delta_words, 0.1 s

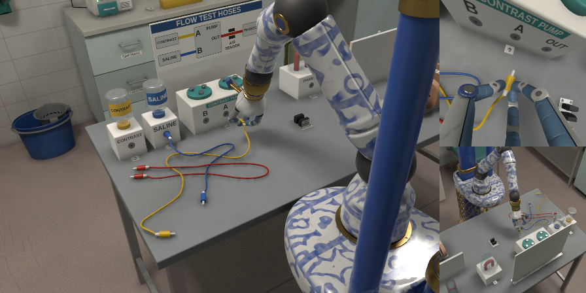R 42 659 1083, -12 88 46, 96 -1 28, 5, tips 0 -22 145, 7 1 147, -2 2 146. Base. Camera 720, -4 57 82, 100 6 0

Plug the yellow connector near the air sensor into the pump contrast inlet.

R left 16 down 6 away 17 tipaway 1 ccw 6 tipleft 1 open 34t500529483i460481459m535479461 B500500500
